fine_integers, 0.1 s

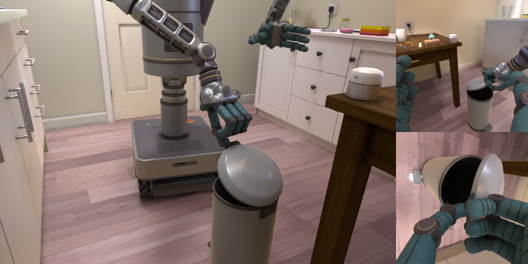R 777 68 560, 47 17 -87, 82 29 50, 0, tips 0 -1 232, 37 18 173, 0 18 173, -37 18 173. L 481 395 899, 94 -32 -7, -33 -94 -3, 202, tips 0 120 232, 37 -117 234, 0 -117 234, -37 -117 234. Camera 1680 -299 1014, -89 24 -39, 26 97 2
77697,6800,55997,15988,22730,6100,0,0,-58,23220,3685,1786,17346,0,1762,17304,-3685,1786,17346,48065,39459,89857,21261,-3910,19944,20170,0,11957,23179,3685,-11692,23447,0,-11692,23447,-3685,-11692,23447

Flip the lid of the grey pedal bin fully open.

80827,7846,60780,15887,22559,6372,0,0,-13,23232,3685,1747,17360,0,1816,17272,-3685,1747,17360,48041,39461,89857,21280,-3916,19944,20170,0,11958,23179,3685,-11692,23447,0,-11692,23446,-3685,-11692,23446
